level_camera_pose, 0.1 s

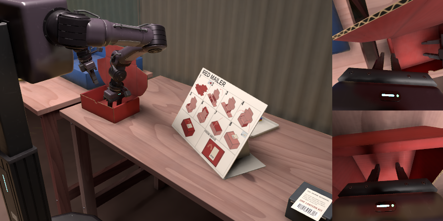R -252 707 1409, -16 98 14, -65 0 -76, 44. L -365 613 1552, 26 96 10, 48 -4 -88, 19. Base. Camera 724, 0 45 89, 100 -1 0
R437677602484598514435500424044 L409653638526596510548496412019 B500500500

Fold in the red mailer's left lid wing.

R437680601484598514435500424044 L407652641526596504534495406019
